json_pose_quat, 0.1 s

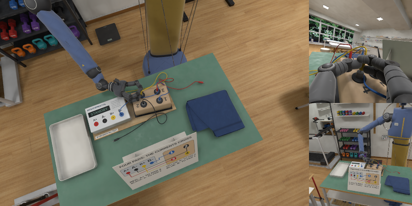R 671 -240 140, 32 94 10, 93 -34 15, 0, tips 0 -7 159, 15 0 158, -15 18 160. Base. Camera 1032 -166 1047, -30 0 -95, 9 100 -3
{"arm": {"position": [0.671, -0.240, 0.140], "rotation": [0.383, -0.515, -0.430, -0.635], "gripper": 0.000, "thumb": [0.000, -0.007, 0.159], "index": [0.015, 0.000, 0.158], "middle": [-0.015, 0.018, 0.160]}, "base": [0.000, 0.000, 0.000]}

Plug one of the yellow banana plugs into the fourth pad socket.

{"arm": {"position": [0.670, -0.240, 0.135], "rotation": [0.384, -0.516, -0.429, -0.634], "thumb": [0.000, 0.009, 0.147], "index": [0.015, -0.010, 0.152], "middle": [-0.015, 0.002, 0.152]}}
